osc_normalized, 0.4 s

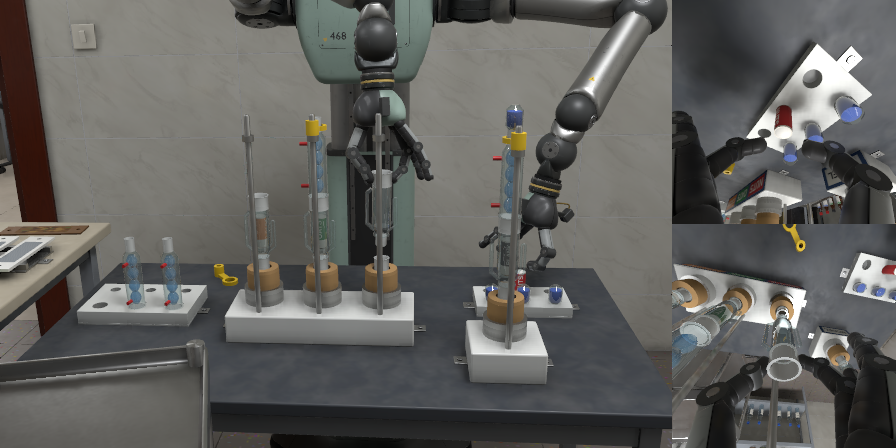R 524 53 296, 20 5 -98, -25 97 -1, 26, tips 0 -23 144, 23 78 145, 0 21 146, -23 78 145. L 392 323 77, 15 -26 -95, 86 50 0, 35, tips 0 27 129, 23 -100 131, 0 -25 130, -23 -102 129. Base. Camera 1784 99 611, -95 -10 -31, -9 100 -3

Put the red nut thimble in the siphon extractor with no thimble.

[-0.001, -0.003, -0.040, 0.000, 0.000, 0.000, 0.81, 0.000, 0.000, 0.000, 0.000, 0.000, 0.000, 0.000, 0.000, 0.000, 0.000, 0.000, 0.000, 0.000, 0.000, 0.000, 0.000, 0.000, 0.000, 0.44, 0.000, 0.000, 0.000, 0.000, 0.000, 0.000, 0.000, 0.000, 0.000, 0.000, 0.000, 0.000, 0.000, 0.000, 0.000]
